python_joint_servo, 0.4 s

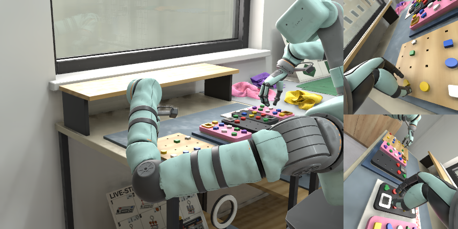R joints 124 109 -97 113 147 -66 -22, 517 -314 85, 1 2 -100, 49 87 2, 15, tips 12 25 104, 18 53 105, 3 53 106. L joints 76 52 -25 98 104 -97 25, 634 144 33, 1 -1 -100, -61 79 -2, 15, tips 13 -20 105, 13 -59 105, 6 -37 62. Torso joints 64. Base. Camera -217 1031 479, 64 -72 -28, -75 -66 0
right.servo_j([2.173, 1.903, -1.688, 1.971, 2.560, -1.147, -0.382])
right.gripper.move(0.015)
right.move_thumb(0.012, 0.025, 0.104)
right.move_index(0.018, 0.053, 0.105)
right.move_middle(0.003, 0.053, 0.106)
left.servo_j([1.319, 0.908, -0.435, 1.705, 1.813, -1.693, 0.438])
left.gripper.move(0.015)
left.move_thumb(0.013, -0.020, 0.105)
left.move_index(0.013, -0.059, 0.105)
left.move_middle(0.006, -0.037, 0.062)
torso.move(0.064)
base.move(0.000, 0.000, 0.000)

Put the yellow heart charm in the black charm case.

right.servo_j([2.172, 1.902, -1.688, 1.970, 2.561, -1.147, -0.383])
right.gripper.move(0.016)
right.move_middle(0.003, 0.053, 0.105)
left.servo_j([1.314, 0.906, -0.434, 1.700, 1.816, -1.691, 0.423])
left.gripper.move(0.004)
left.move_thumb(0.013, -0.028, 0.105)
left.move_index(0.014, -0.050, 0.106)
left.move_middle(0.006, -0.037, 0.063)
